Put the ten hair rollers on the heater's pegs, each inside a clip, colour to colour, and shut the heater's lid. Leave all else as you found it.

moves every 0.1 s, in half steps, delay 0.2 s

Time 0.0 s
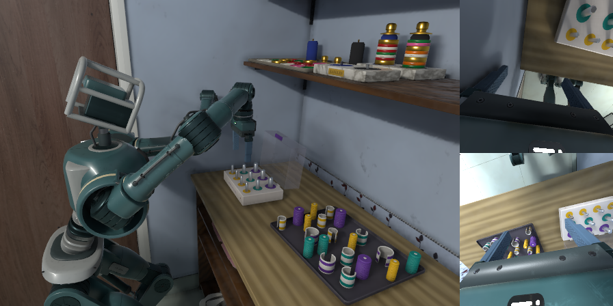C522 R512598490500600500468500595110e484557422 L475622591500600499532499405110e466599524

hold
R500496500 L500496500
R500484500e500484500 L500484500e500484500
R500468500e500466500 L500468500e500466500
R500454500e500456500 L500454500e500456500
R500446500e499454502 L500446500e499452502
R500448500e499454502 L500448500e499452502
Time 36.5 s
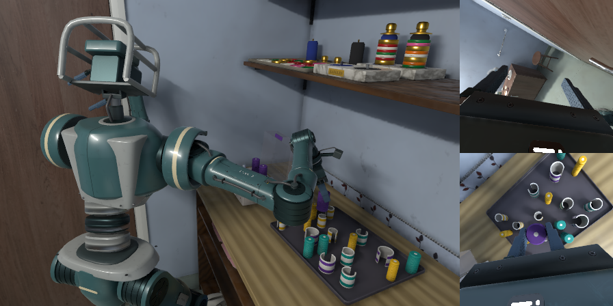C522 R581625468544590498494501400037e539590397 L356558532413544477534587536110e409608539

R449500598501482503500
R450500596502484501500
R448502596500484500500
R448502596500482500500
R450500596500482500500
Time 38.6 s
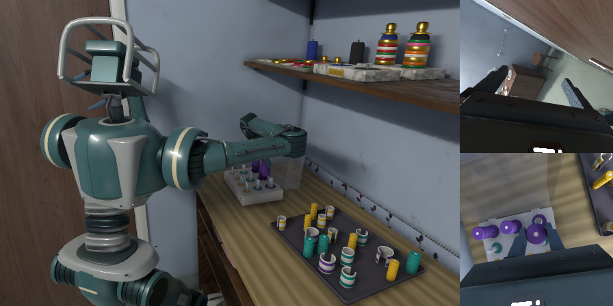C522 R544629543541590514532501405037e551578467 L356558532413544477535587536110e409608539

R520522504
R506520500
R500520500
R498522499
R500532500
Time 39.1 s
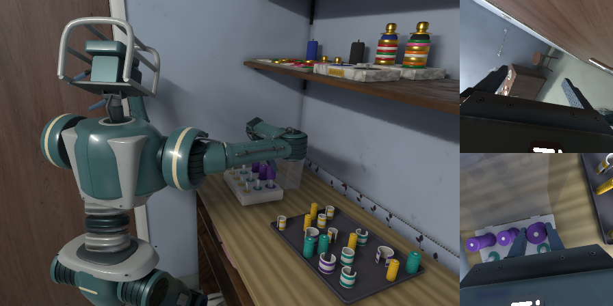C522 R550635544541590514531501405037e551580466 L356558532413544477534587536110e409608539

R500540500
R500538500
R498526499500500500515
R498514499
R500504500
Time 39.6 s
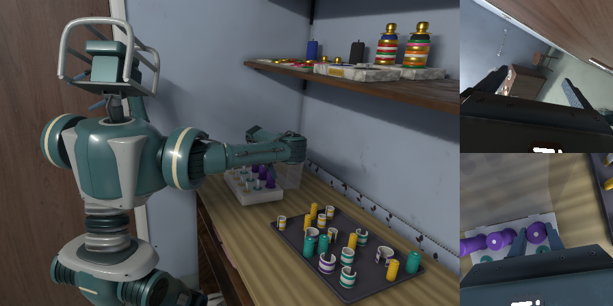C522 R550643544541590514531501405037e551583467 L356558532413544477534587536110e409608539

hold
hold
hold
R500462500
R502428494500500500493
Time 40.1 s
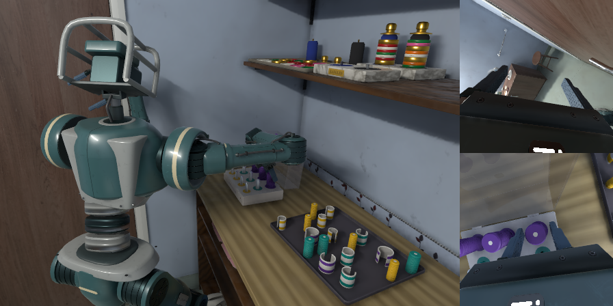C522 R549645544541590514531501405052e551584467 L356558532413544477534587536110e409608539

R513428462
R527454427
R535476406499502502500
R535490400
R536496398498502499500
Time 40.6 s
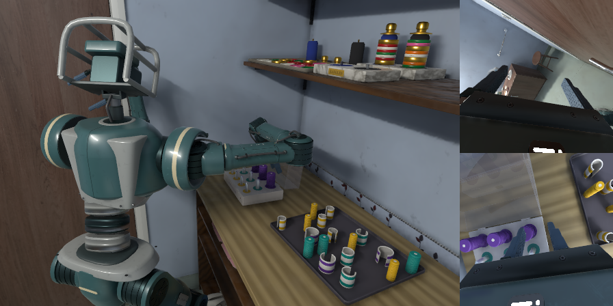C522 R553631534541590514531501405045e553581457 L356558532413544477534587536110e409608539

R536498398498504499500
R536500398
R536500398500504500500
R537500399500504500500
R537500401500504500500e460518399
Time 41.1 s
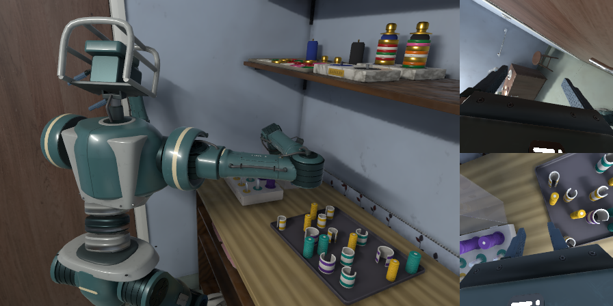C522 R562631506541590513529500404045e553583428 L356558532413544477534587536110e409608539

R535500400e452524402
R536500398500504500500e446524408
R536502398e440516412
R535506400498504499500e437516420
R537514401e435516430
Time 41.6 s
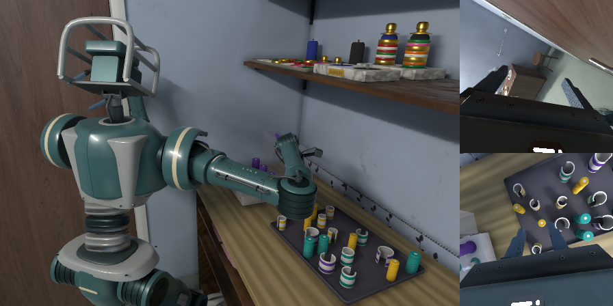C522 R572631478542590512526501403045e541588400 L356558532413544477534587536110e409608539

R535526404500504500500e434514438
R528546417e441510449
R522558438e456508465
R513554462e476506484
R507542483
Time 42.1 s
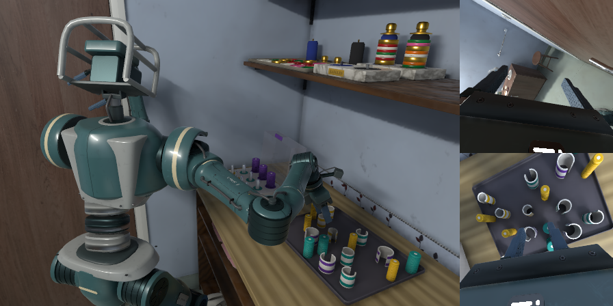C522 R580639453542590511523501403045e524592382 L356558532413544477534587536110e409608539

R501522496
hold
hold
R499510497
R500524494
